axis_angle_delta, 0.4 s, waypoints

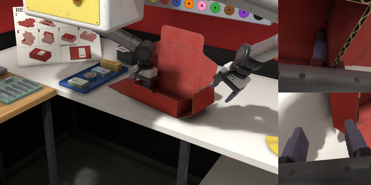R 376 -309 139, 8 46 -89, 14 87 46, 62. L 439 55 20, 1 0 -100, 16 99 0, 3. Camera -758 -671 701, 76 48 -45, 54 -84 3

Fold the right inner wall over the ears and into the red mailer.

right position: 0.2 0.9 -3.5; rotation: 0.99 -0.12 0.01 12.1
left position: -0.2 -0.1 -1.1; rotation: -0.07 0.77 0.64 0.1; gripper: 0.0
